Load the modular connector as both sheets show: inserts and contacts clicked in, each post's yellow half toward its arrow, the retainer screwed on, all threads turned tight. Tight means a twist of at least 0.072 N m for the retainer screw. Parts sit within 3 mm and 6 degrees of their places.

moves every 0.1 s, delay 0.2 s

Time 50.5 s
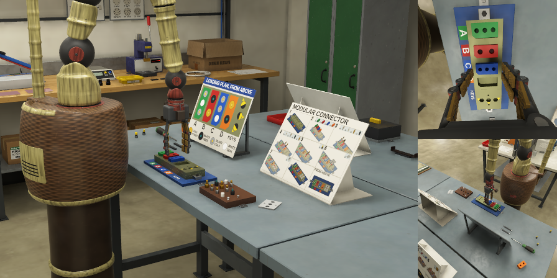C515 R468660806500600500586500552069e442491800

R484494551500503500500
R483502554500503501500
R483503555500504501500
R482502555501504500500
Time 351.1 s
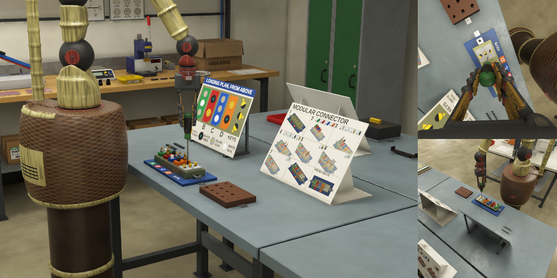C515 R480628785500600500400500495031e419473787

R498502500500561500500
R498502500500561499500
R498502500500561499500
R498502500500561499500
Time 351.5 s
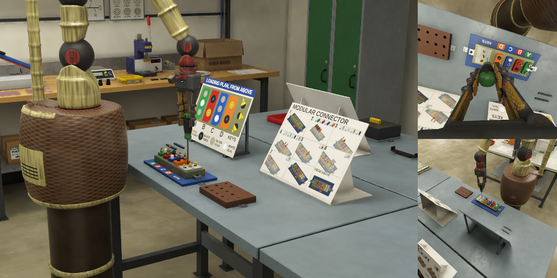C515 R480628785499600500431500572031e420473787

R498502500500561499500
R498502500500561499500
R498502500500561499500
R498503500500561499500
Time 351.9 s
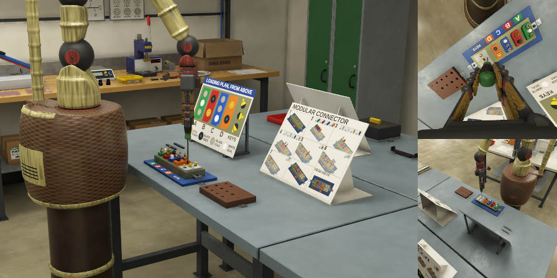C515 R480628785499600500509500600031e420474787

R498503500500561499500
R498503500500561499500
R498503500500561499500
R498503500500561499500
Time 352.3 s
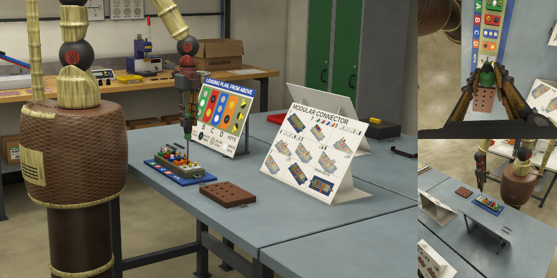C515 R480628786499600500582501558031e420474787

R498503500500560499500
R498503500500559499500
R498503500500549499500
R498502500500536499500
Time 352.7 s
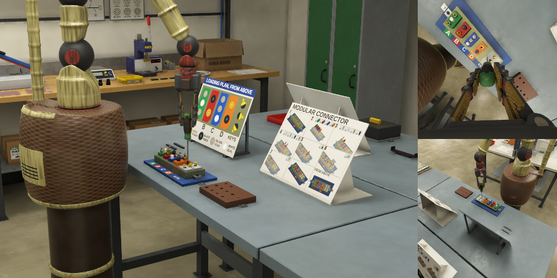C515 R480628786499600500597501477031e420474787

R498500500500520499500
R498498500
R498496500
R498495500500499500500
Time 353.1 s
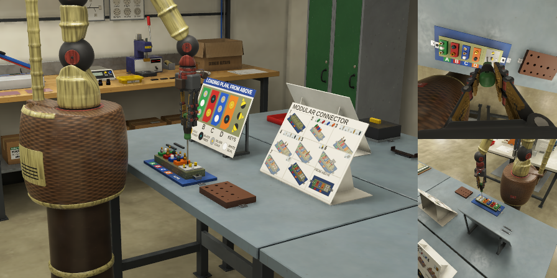C515 R480628786500600500572500431031e419474787

R498495500500489500500
R498497500500475500500
R498498500500459500500
R499498500501448500500
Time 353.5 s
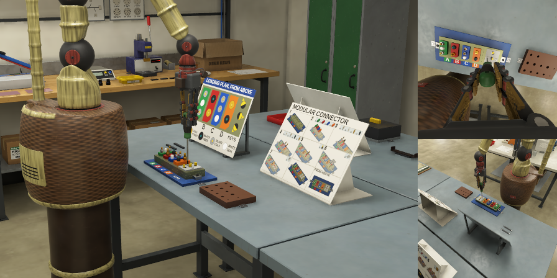C515 R480627786500600500575500434031e418473787

R499498500501442500500
R498498499500440500500
R498498499500440500500
R498498500500440500500
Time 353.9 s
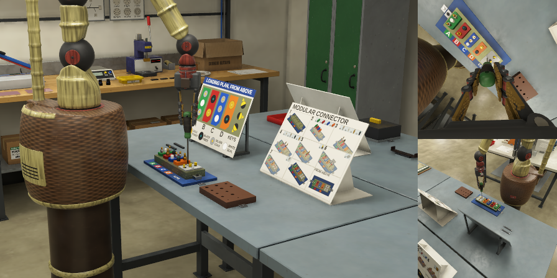C515 R480627786500600500600500496031e418473787

R498498500500441500500
R498499500500440500500
R498498500501440500500
R499498500501440500500
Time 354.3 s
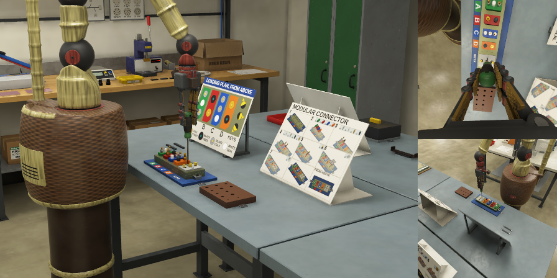C515 R480627786500600500568500573031e418473787

R499498499500440500500
R498499499500440500500
R498498500500440500500
R498498500500440500500
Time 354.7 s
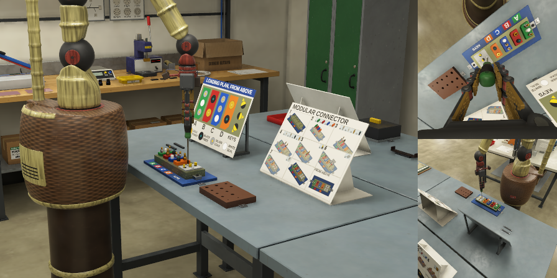C515 R480627785500600500489500599031e418473787

R499498500500440500500
R499499500500441500500
R499498500500441500500
R499498500501440500500
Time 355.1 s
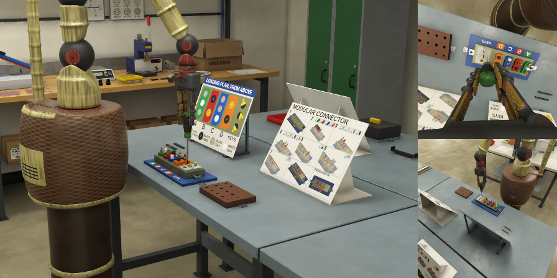C515 R480627785500600500418500557031e418473787

R499498500501440500500
R499498499501442500500
R498498500500452499500
R498498500500465499500
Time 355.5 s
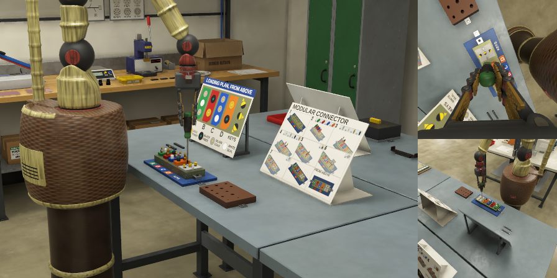C515 R480627785499600500403499475031e419473787

R498500500500480500500
R499503500
R499504500
R498503500
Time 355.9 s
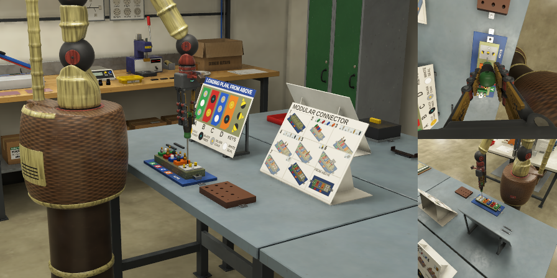C515 R480627785500600500429500430031e419473787

hold
hold
R498502500500512499500
R498502500500526499500
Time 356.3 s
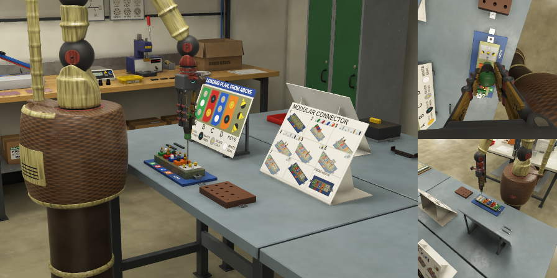C515 R481628785499600500430500429031e420473787

R498502500500542500500
R498502500500553500500
R498502500500559499500
R497502500500561499500
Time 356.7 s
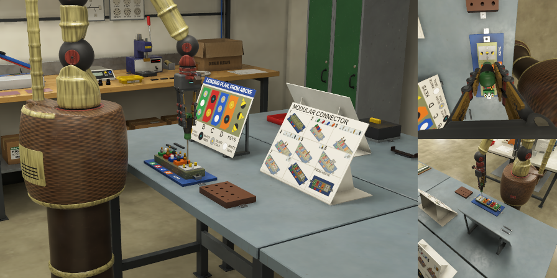C515 R480628785500600500411500455031e420474787

R498502500500561499500
R498502500500561499500
R498502500500561499500
R498502500500561499500
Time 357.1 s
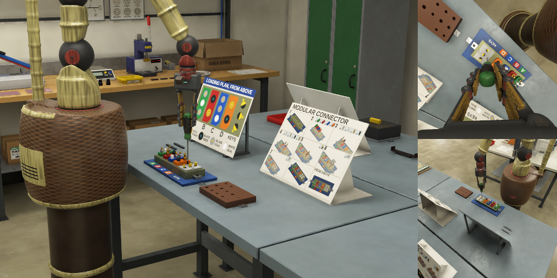C515 R480628785500600500407500537031e420473787

R498502500500561499500
R498502500500561499500
R498502500500561499500
R498502500500561499500
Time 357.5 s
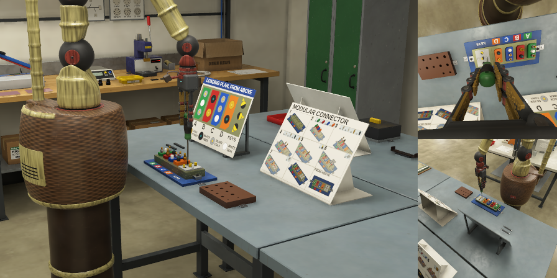C515 R480628786499600499467500595031e420474787

R498502500500561499500
R498503500500561499500
R498503500500561499500
R498503499500561499500
